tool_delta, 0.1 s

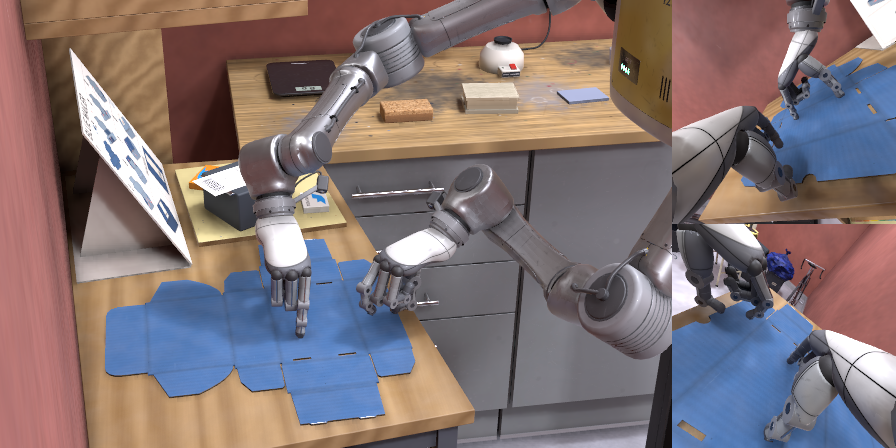R -71 896 1386, -1 100 -1, 24 0 -97, 66, tips 9 -5 133, 13 107 135, 7 47 79, -11 44 70. L 69 889 1365, -26 95 -17, 79 31 53, 16, tips 17 -31 121, 17 -79 123, 7 -47 80, -11 -43 72. Base. Camera 911, 0 47 88, 100 1 0

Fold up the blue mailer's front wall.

R505497518498502500497t500503501i503499501m500500499r500500500 L500498500500500500508t499507501i500500500m500500500r500500500 B500500500
